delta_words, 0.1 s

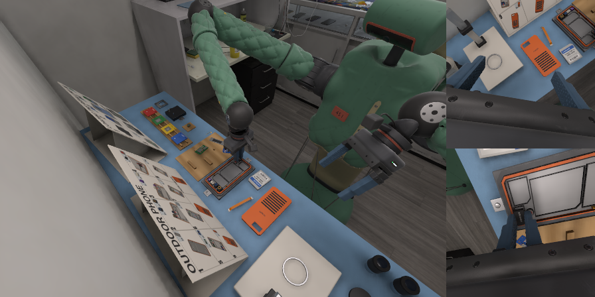R 37 622 499, 0 100 0, -74 0 -67, 14. L 251 416 264, -65 73 -19, 6 30 95, 110. Base. Camera 1483, -3 75 66, 100 4 0

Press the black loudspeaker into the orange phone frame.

R down 1 ccw 1 close 3 L tipaway 0
